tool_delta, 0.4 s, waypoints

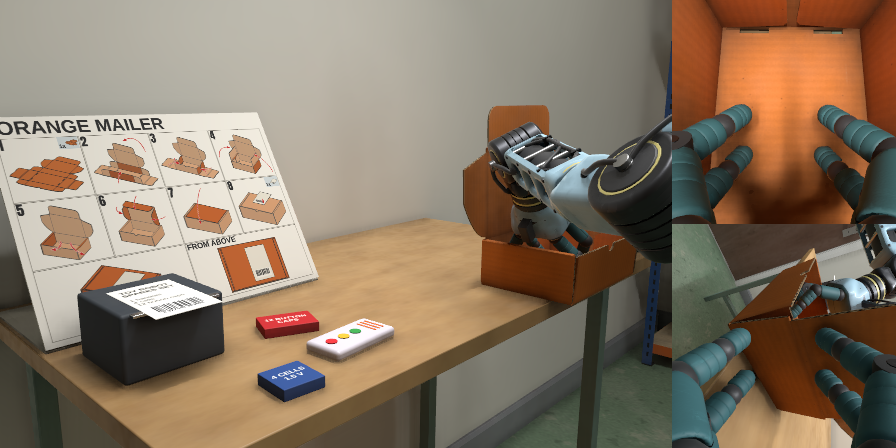R 494 212 1002, -76 30 -58, -40 -91 5, 46, tips 19 -32 131, 19 31 131, -19 33 131, -19 -32 132. L 345 249 933, 41 82 40, 70 0 -72, 47, tips 19 32 131, 19 -31 130, -19 -33 131, -19 33 131. Base. Camera 1057, 0 19 98, 100 1 0

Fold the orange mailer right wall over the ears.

R512513535514477529502t499500499i500502500m500499500r500500500 L496502506500500500501t500500500i500500500m500502500r500503501
